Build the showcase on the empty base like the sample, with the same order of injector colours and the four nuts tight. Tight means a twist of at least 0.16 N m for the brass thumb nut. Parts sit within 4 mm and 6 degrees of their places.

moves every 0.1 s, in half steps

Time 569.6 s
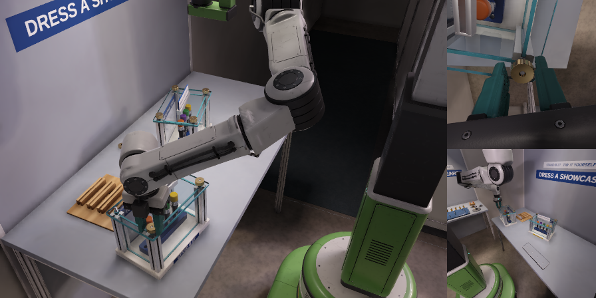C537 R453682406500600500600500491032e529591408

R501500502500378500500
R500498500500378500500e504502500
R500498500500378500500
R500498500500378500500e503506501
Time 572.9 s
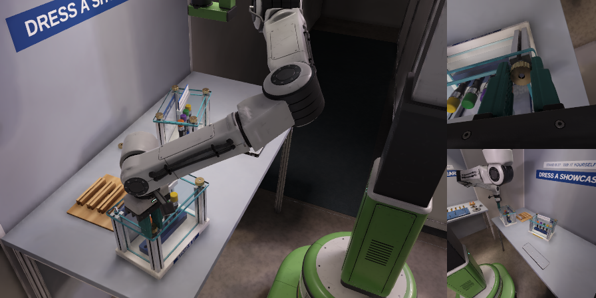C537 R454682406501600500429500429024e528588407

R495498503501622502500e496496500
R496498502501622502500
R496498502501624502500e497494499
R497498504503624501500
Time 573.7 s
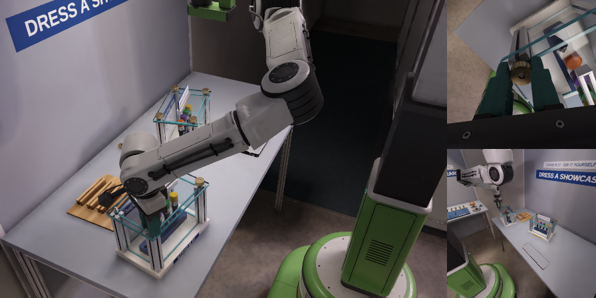C537 R453682406500600500447500585024e527587407

R499498503500596500500
R501498502502548499500
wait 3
R500498500500500500510
R500498500500500500508
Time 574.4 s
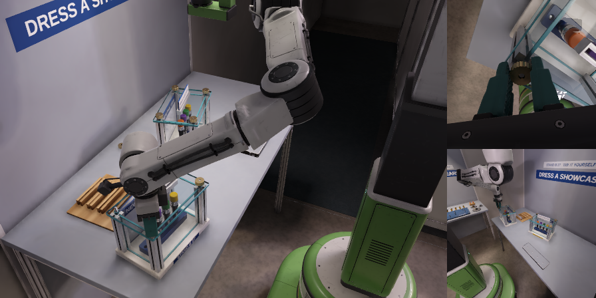C537 R453682406500600500477500597024e527587407

hold
hold
hold
hold
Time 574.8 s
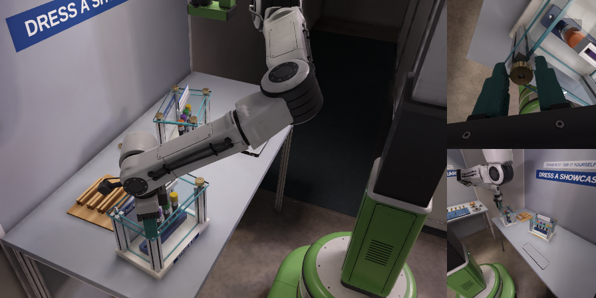C537 R453682406500600500477500597032e527587407

R501500502500472500500e497494499
R501500502500426500500
R500500500500392500500
R500500500500380500500e500500500
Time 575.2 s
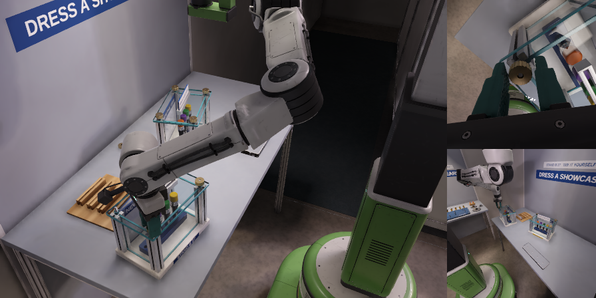C537 R453682406500600500436500577032e527587407

R502500499500378500500
R500498500500378500500
R500498500500378500500e500500500
R500500500500378500500
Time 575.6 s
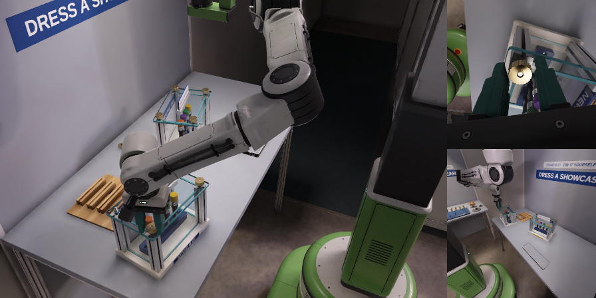C537 R453682406500600500400500498032e528587407

R500500500500378500500
R500500500500378500500e500500500
R500498500500378500500
R500498500499378498500
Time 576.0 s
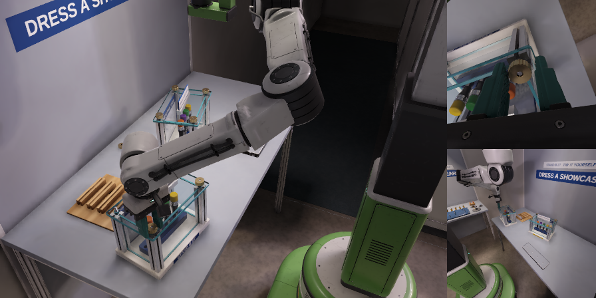C537 R453682406500600500439500421032e528588407

R501500502499378498500e500500500
R498500501500378500500
R500500500500378500500e503504501
R500500500500378500500
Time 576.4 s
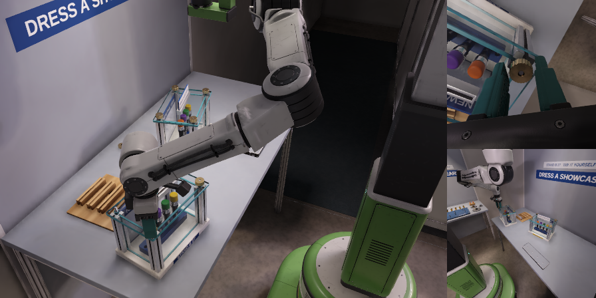C537 R453682406500600500524500403032e528589407

R500500500500378500500e500500500
R500500500500378500500
R500498500500378500500
R501498502500378500500e503508501
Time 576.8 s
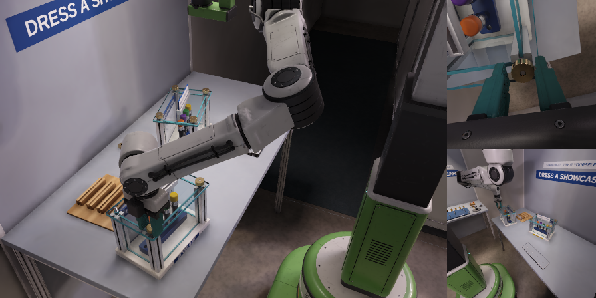C537 R453682406500600500591500458032e528590407

R502500499500378500500
R500500500500378500500e504500500
R501500502500378500500
R501498502500378500500
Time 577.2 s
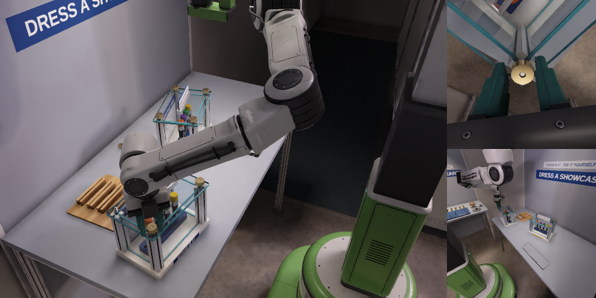C537 R453682406500600500589500545032e529591407

R500498500500378500500e503506501
R500500500500378500500
R500500500500406500500
R502500499500452500500
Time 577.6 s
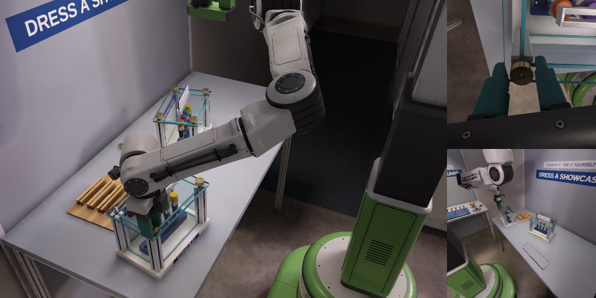C537 R453682406500600500528499596032e530593408

hold
hold
hold
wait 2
R499500503
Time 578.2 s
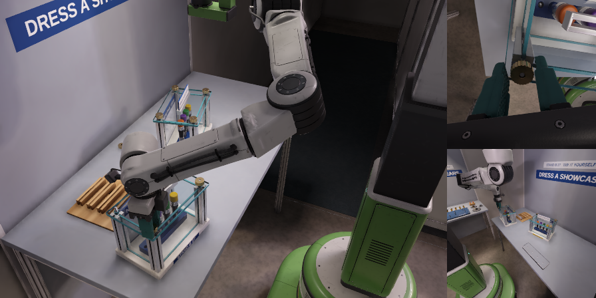C537 R453682406500600500522500598032e530593408

hold
hold
R500500500
hold
R500500500500500500468
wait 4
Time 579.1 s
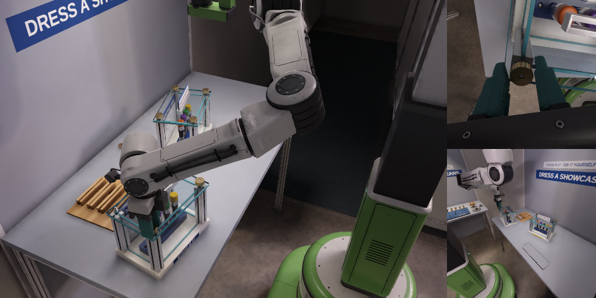C537 R453682406500600500522500598027e530593408

hold
hold
hold
R500500500500508500500e497492499
